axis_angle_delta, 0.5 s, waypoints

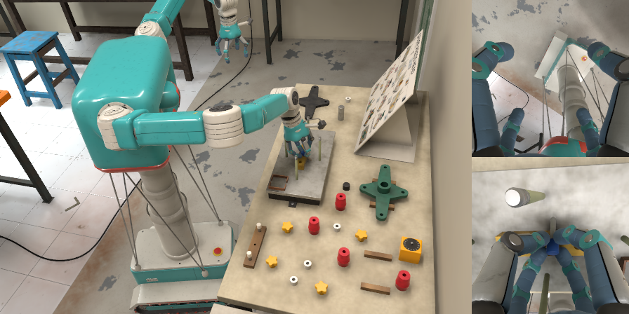R 561 -152 80, 25 -4 -97, -88 -42 -21, 14, tips 0 -10 123, 14 0 123, 0 17 124, -13 0 123. L 340 318 213, -1 0 -100, 95 -33 -1, 95, tips 0 54 123, 54 0 123, 0 -54 123, -54 0 123. Base. Camera 458 -1177 983, -9 75 -66, 99 1 -13

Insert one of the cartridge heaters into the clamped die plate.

right position: -1.0 -2.0 6.0; rotation: 0.59 0.37 -0.72 0.7; gripper: 3.2; thumb: 0.0 -1.3 0.0; index: 0.9 0.0 0.0; middle: 0.0 0.6 -0.1; ring: -1.0 0.0 0.0
left position: -0.1 0.0 0.0; gripper: 9.5; thumb: 0.0 0.0 0.0; index: 0.0 0.0 0.0; middle: 0.0 0.0 0.0; ring: 0.0 0.0 0.0
base: 0.0 0.0 0.0
